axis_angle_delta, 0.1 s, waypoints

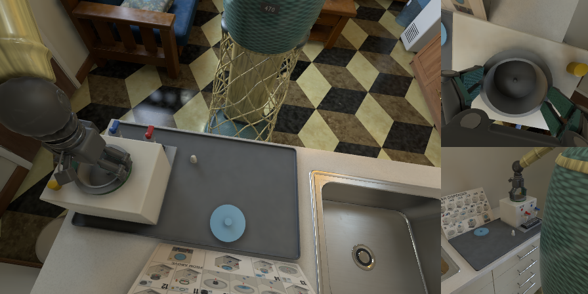R 792 -304 213, 0 -1 -100, 7 -100 1, 112. Base. Camera 919 -3 708, -46 -6 -88, -24 97 6

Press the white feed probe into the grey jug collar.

position: 0.0 -0.1 0.0; rotation: 0.72 0.08 -0.69 0.4
base: 0.0 0.0 0.0
